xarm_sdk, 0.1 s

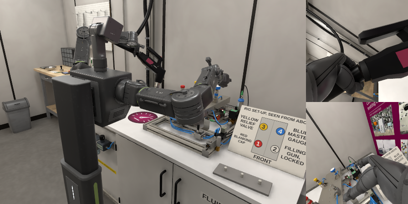R 469 -406 404, 64 63 -44, 70 -72 -3, 81, tips 13 -8 104, 20 86 105, 5 87 105, -8 34 56, -18 32 50. L 580 275 477, 25 39 -89, -83 -39 -41, 10, tips 9 -16 102, 18 -43 105, 4 -33 102, -9 -39 99, -23 -47 91. Base. Camera -543 -817 650, 73 60 -33, 64 -77 0
right.set_servo_cartesian([469.3, -405.7, 404.2, -176.7, -63.7, 41.3])
right.set_gripper_position(850)
right.move_thumb(12.7, -8.1, 103.9)
right.move_index(19.6, 86.1, 105.3)
right.move_middle(5.4, 86.6, 105.2)
right.move_ring(-8.3, 34.1, 55.5)
right.move_little(-18.0, 32.4, 49.9)
left.set_servo_cartesian([580.4, 274.8, 477.0, -155.3, 12.9, -59.0])
left.set_gripper_position(102)
left.move_thumb(9.3, -15.7, 101.6)
left.move_index(18.1, -42.6, 105.2)
left.move_middle(4.1, -33.4, 102.3)
left.move_ring(-9.1, -38.6, 99.1)
left.move_little(-23.0, -47.4, 90.9)
base.move(0.0, 0.0, 0.0)

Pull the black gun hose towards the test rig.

right.set_servo_cartesian([491.0, -399.7, 404.1, -171.3, -61.9, 39.9])
right.set_gripper_position(805)
right.move_thumb(12.7, -5.1, 104.9)
right.move_index(20.6, 86.1, 105.3)
right.move_middle(5.4, 86.3, 105.2)
right.move_ring(-8.4, 34.3, 55.5)
right.move_little(-17.9, 32.4, 49.7)
left.set_servo_cartesian([576.8, 228.4, 497.5, -153.4, 10.2, -67.6])
left.set_gripper_position(0)
left.move_thumb(18.2, -61.8, 81.1)
left.move_index(13.0, -13.0, 87.0)
left.move_middle(4.9, -25.0, 95.8)
left.move_ring(-9.1, -38.4, 99.0)
left.move_little(-23.0, -46.4, 90.9)
base.move(0.1, -0.1, 0.0)
